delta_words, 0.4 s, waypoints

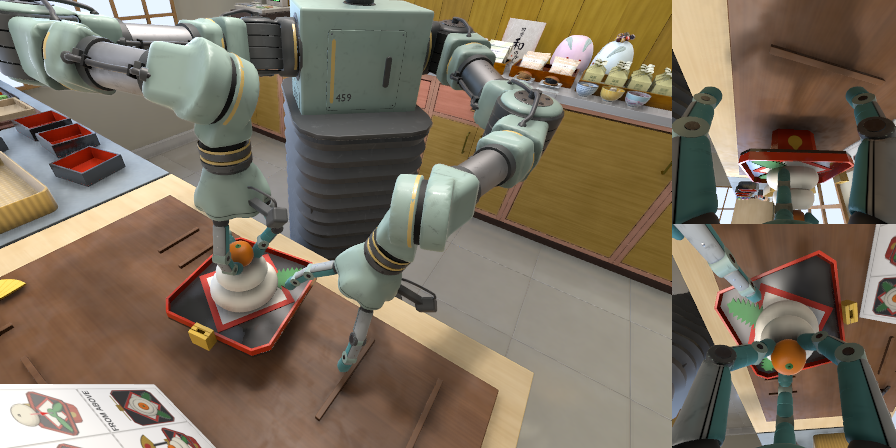R -121 352 357, 0 100 -1, -95 0 -30, 32, tips 0 -19 145, 24 11 146, -22 15 145. L 23 435 320, -35 93 12, 15 18 -97, 142, tips 0 82 147, 71 -41 147, -71 -41 146. Base. Camera 515, 3 63 78, 100 -5 0

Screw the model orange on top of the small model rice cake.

R up 4 tipaway 0 close 15t500531479i460477469m538478471 L away 1t500500500m500500500 B500500500
